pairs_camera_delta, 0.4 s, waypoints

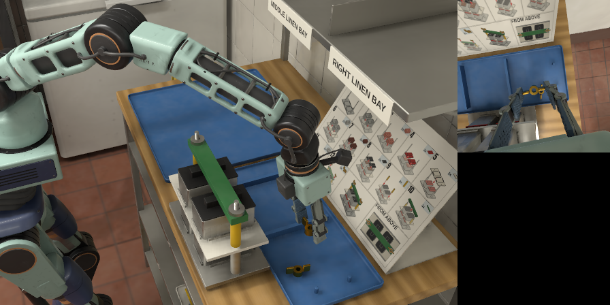R 168 147 1138, 18 69 70, 47 56 -68, 53. Base. Camera 970, 0 -77 -64

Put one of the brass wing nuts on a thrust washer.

position x=-95 y=-74 z=-79 rotation rx=+0.1 ry=-6.4 rz=-5.0 grip=-8 | base forward=+0 left=+0 turn_left=+0.0
